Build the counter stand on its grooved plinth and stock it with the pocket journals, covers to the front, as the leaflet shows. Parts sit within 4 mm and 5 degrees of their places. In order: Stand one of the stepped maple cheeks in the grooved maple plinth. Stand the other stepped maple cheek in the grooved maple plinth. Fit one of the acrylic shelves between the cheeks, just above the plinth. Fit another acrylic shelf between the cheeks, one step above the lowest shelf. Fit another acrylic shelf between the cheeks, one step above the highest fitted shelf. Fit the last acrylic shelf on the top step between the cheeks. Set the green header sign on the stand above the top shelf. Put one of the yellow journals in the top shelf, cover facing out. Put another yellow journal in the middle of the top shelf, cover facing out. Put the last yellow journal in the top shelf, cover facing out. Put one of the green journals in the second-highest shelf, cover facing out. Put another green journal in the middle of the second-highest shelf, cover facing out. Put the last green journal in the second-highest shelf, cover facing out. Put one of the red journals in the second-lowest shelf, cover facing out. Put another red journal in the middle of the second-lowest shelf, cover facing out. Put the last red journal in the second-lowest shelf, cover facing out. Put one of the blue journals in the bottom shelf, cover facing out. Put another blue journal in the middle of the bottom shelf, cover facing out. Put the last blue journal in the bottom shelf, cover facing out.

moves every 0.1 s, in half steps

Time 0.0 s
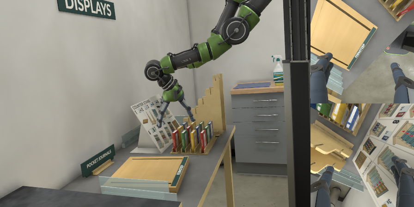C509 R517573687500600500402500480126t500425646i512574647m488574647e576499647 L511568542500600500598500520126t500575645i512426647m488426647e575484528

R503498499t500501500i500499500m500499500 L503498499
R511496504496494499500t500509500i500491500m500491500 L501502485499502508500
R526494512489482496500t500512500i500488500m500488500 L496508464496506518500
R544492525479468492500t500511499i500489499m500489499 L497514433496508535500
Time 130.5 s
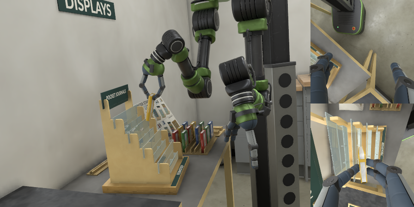C509 R486537538482598510596520482009t500488645i512514646m488514646e546542591 L553575455495597526520526406126t500575645i512426647m488426647e590555525

R395454408502512505500
R395464414502512505500
R410482433500512504500
R427496456500510504500
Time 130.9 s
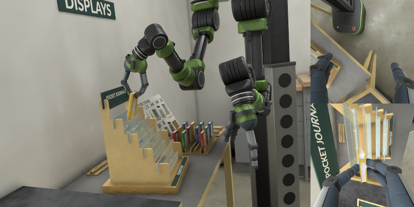C509 R470532525481597514594522476009t500488645i512514646m488514646e536529577 L553575455495597526520526406126t500575645i512426647m488426647e591555525

R455504477
hold
hold
R499498502
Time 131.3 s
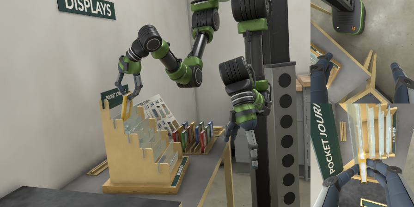C509 R466533523480597514594523474009t500488645i512514646m488514646e533526575 L553575455495597526520526406126t500575645i512426647m488426647e591555526

Rt500509497m500490496
hold
hold
hold
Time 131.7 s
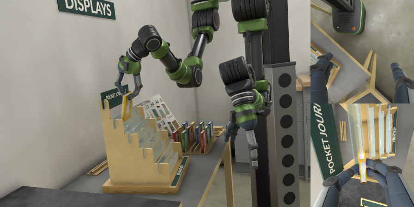C509 R466533523480597514594523474009t500487645i512514646m488513646e533526575 L553575455495597526520526406126t500575645i512426647m488426647e591555525

hold
hold
R503498503
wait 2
R488514510504500501500
R477528515508498501500
R475542516
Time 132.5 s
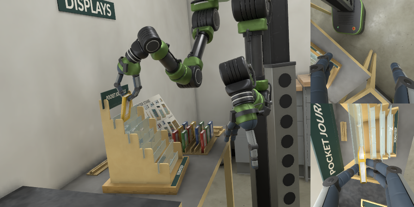C509 R464535524479597515594524474009t500487645i512514646m488513646e532526575 L553575455495597526520526406126t500575645i512426647m488426647e591555525

R485542512
R493534506
R499522502
R499512497499500502500
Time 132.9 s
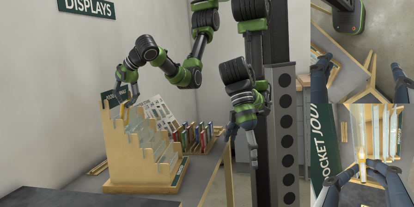C509 R462541525480596517594524476009t500487645i512514646m488513646e532528577 L553575455495597526520526406126t500575645i512426647m488426647e591555525

R500506496
R500508500495500502500
R500510506493498502500
R494512517487500500500
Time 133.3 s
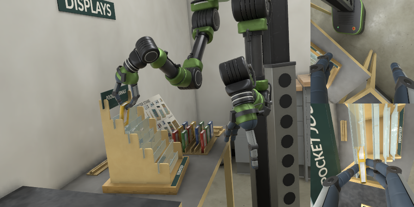C509 R462542524479596516594525475009t500487645i512514646m488513646e533528578 L553575455495597526520526406126t500575645i512426647m488426647e591555525

R487512525485500499500
R481514523t500510496m500492497
R480516518
R485516512
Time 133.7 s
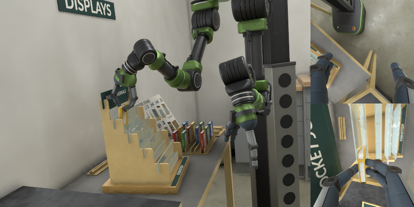C509 R459545527479597510594523474010t500487645i512513646m488513646e532531581 L553575456495597526520526406126t500575645i512426647m488426647e591555525

R491516507
R497510503
hold
hold
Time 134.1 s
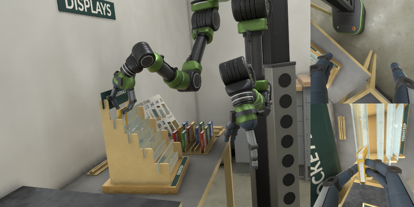C509 R458547527479597509594522474010t500487646i512513645m488513646e532531582 L553575455495597526520526406126t500575645i512426647m488426647e590555525

hold
Rt500506498i500497499m500496499
R501496503t500501500i500499500m500499500
Rt500499500i500502500m500502500
R501490503t500498499i500503500m500503500
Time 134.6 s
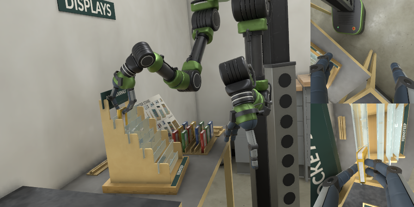C509 R458547528479597509594522474012t500485646i512514646m488514646e532531582 L553575455495597526520526406126t500575645i512426647m488426647e590555525

R504474501t500497499i500504500m500504500
R509456505497500501500t500490499i500508500m500508500
R526450527496500500500t500491500i500507501
R546458555493500502500
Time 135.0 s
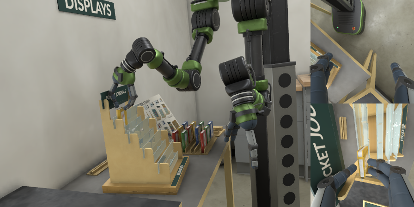C509 R459542528479597509594523474027t500477645i512521646m488521646e532531582 L553575455495597526520526406126t500575645i512426647m488426647e590555525

R564478586493498502500
R576498605492498504500i500502500m500502500
R583514616492498504500
R587526617493498502500i500501500m500501501
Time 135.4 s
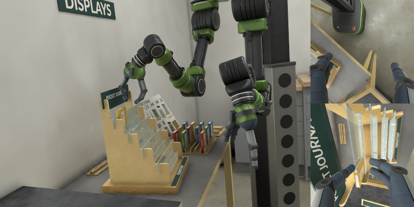C509 R467540540477597504594523474031t500475645i512523646m488523646e539541592 L553575455495597526520526406126t500575645i512426647m488426647e591555525

R587534615494500500500
R586542613494500498500
R583554610493502495500
R577564609495502492500
